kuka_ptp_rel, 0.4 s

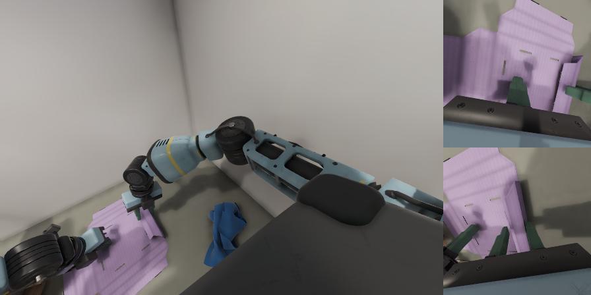R joints 105 3 -111 66 103 -57 50, 524 50 39, -3 25 -97, 15 -96 -25, 35. L joints 111 42 -125 106 -122 38 -89, 502 186 16, 34 -23 -91, 10 -96 28, 0. Torso joints 457. Base. Camera 150 -47 583, 64 -41 -65, -55 -84 0

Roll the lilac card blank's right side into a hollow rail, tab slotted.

R: PTP_REL {A1 1.40, A2 -7.03, A3 -4.49, A4 -5.72, A5 -2.09, A6 -6.91, A7 3.54}
R: GRIP(28.5)
L: PTP_REL {A1 0.11, A2 -0.02, A3 0.03, A4 0.05, A5 0.05, A6 0.09, A7 0.00}
L: GRIP(0.5)
